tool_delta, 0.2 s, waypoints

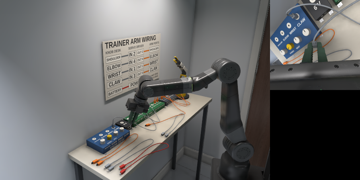R -21 536 1007, -33 94 6, 90 30 31, 11. Base. Camera 1463, 0 34 94, 100 1 0

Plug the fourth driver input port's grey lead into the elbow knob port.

R488475505500511486489 B499500500
